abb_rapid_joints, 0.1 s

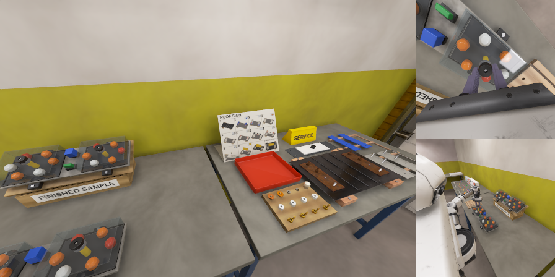R joints -95 97 86 67 -95 -97 157, 541 555 116, 0 0 -100, -77 64 0, 29. Torso joints 618. Base. Camera 256 -26 582, 81 -25 -53, -29 -96 0
MoveAbsJ [-95.4,97.1,86.0,67.3,-95.0,-96.7,157.1], vmax, fine, tool0;
g_MoveTo 29.2;
Set_torso [618.3];
Set_base [0.0,0.0,0.0];

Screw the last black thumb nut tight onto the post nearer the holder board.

g_MoveTo 44.2;
Set_base [-0.1,0.2,0.0];
